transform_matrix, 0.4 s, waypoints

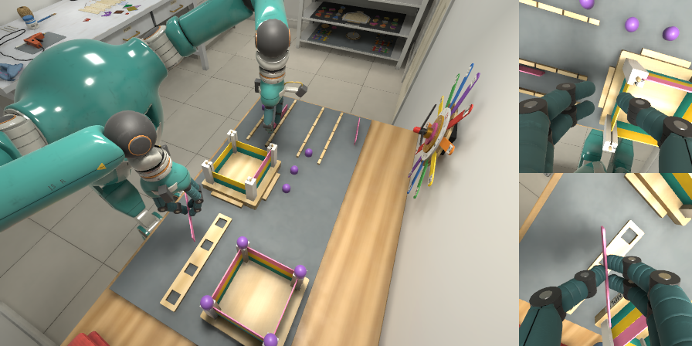R 468 -128 142, 9 9 -99, 66 74 12, 0, tips 0 -6 145, 12 7 146, -12 7 146. L 503 192 159, -2 4 -100, 29 -96 -4, 22, tips 0 20 146, 12 -18 146, -12 -19 146. Camera 774 -295 651, -34 51 -79, 85 52 -3
right matrix: -0.743 0.664 0.085 0.468 0.669 0.738 0.089 -0.128 -0.004 0.123 -0.992 0.142; gripper: 0.000; thumb: 0.000 -0.006 0.145; index: 0.012 0.007 0.146; middle: -0.012 0.007 0.146
left matrix: 0.957 0.291 -0.017 0.503 0.291 -0.956 0.039 0.192 -0.005 -0.043 -0.999 0.159; gripper: 0.022; thumb: 0.000 0.020 0.146; index: 0.012 -0.018 0.146; middle: -0.012 -0.019 0.146

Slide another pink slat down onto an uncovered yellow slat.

right matrix: -0.961 0.273 0.035 0.459 0.275 0.957 0.091 -0.046 -0.008 0.097 -0.995 0.162; thumb: 0.000 0.008 0.137; index: 0.012 -0.005 0.141; middle: -0.012 -0.004 0.141
left matrix: 0.738 0.675 0.020 0.562 0.675 -0.738 -0.019 0.274 0.002 0.027 -1.000 0.150; index: 0.012 -0.019 0.146
